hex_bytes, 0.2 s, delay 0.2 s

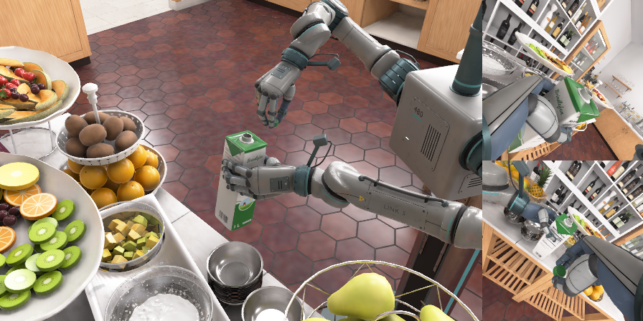R 78 574 877, -11 99 -9, -69 -14 -71, 20, tips 15 28 122, 23 63 123, 6 64 122, -8 29 64, -17 31 56. L 2 594 749, -55 17 82, 83 1 56, 60, tips 6 -12 121, 21 -85 123, 4 -87 123, -12 -90 119, -28 -93 103. Camera 833, 0 62 78, 100 0 0

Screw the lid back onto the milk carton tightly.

800800800800800800F408008008008008008008008008008008008008008008006F28F08E87247E97F284A800800800800800800800800800800800800800800800
